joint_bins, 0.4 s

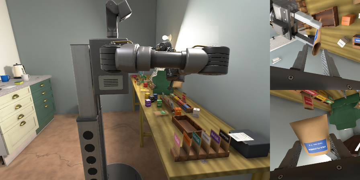R joints 89 18 -104 122 -15 -46 102, 497 104 274, 51 76 -40, -83 55 -2, 64. L joints 88 53 -73 111 -58 25 136, 511 166 328, 5 -76 -65, 41 60 -68, 32. Torso joints 769. Base. Camera 116 -837 483, 7 96 -28, 100 -7 -1

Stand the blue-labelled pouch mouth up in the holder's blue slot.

128 128 128 129 128 128 127 148 128 128 128 128 128 128 128 73 128 128 128 128
